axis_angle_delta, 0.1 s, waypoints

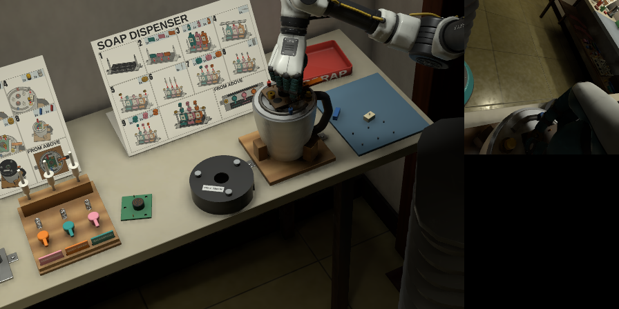R 422 -337 1002, 0 -1 -100, 10 100 -1, 2, tips 20 35 124, 16 60 124, 7 45 62, -10 43 56, -22 41 51. Base. Camera 206 1011 2150, 19 -69 -70, -98 -20 -7

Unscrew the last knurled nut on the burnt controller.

position: -0.1 0.1 -0.1; rotation: 0.01 -0.01 1.00 4.3; gripper: 0.0; thumb: -0.4 3.6 -1.9; index: 0.7 -3.4 -2.0; middle: 0.0 0.0 0.0; ring: 0.0 0.0 0.0; little: 0.1 0.0 0.1
base: 0.0 0.0 0.0
